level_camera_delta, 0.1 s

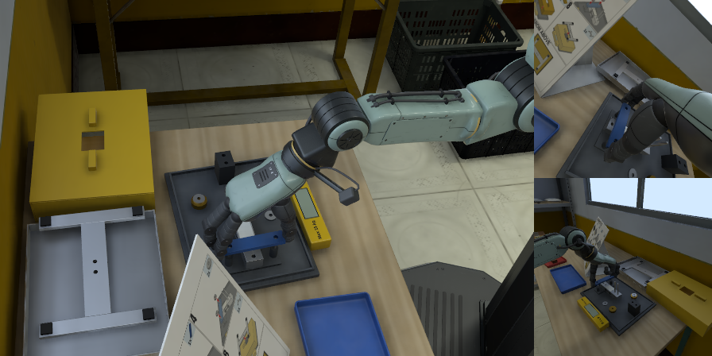R 46 876 653, 0 100 -1, -96 0 -27, 103, tips 19 -4 149, 31 118 151, 8 118 150, -13 52 68. Base. Camera 951, 6 74 67, 100 -8 0

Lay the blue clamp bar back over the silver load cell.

R500504500500500500485t500517502i500493501m500491500r500500500 B500500500
